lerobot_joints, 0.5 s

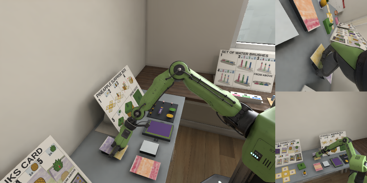R joints -39 131 96 3 74, 590 -421 17, 38 -41 -83, 67 74 -6, 38, tips 15 15 124, 20 32 83, 2 105 126, -9 30 78. Torso joints 414. Camera 745 151 728, -38 -76 -53, -89 45 -2
{"j1.pos": -39.0, "j2.pos": 131.3, "j3.pos": 95.5, "j4.pos": 3.4, "j5.pos": 74.3, "grip.pos": 39, "thumb_x.pos": 15.1, "thumb_y.pos": 15.5, "thumb_z.pos": 124.3, "index_x.pos": 19.6, "index_y.pos": 31.5, "index_z.pos": 83.1, "middle_x.pos": 1.8, "middle_y.pos": 104.7, "middle_z.pos": 126.4, "ring_x.pos": -8.8, "ring_y.pos": 30.3, "ring_z.pos": 78.1, "t1.pos": 413.8}

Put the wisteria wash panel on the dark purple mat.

{"j1.pos": -38.9, "j2.pos": 131.3, "j3.pos": 95.5, "j4.pos": 3.4, "j5.pos": 74.2, "grip.pos": 23, "thumb_x.pos": 15.1, "thumb_y.pos": 21.8, "thumb_z.pos": 124.0, "index_x.pos": 19.6, "index_y.pos": 31.6, "index_z.pos": 83.8, "middle_x.pos": 2.1, "middle_y.pos": 99.9, "middle_z.pos": 127.1, "ring_x.pos": -8.8, "ring_y.pos": 30.2, "ring_z.pos": 78.0, "t1.pos": 449.6}
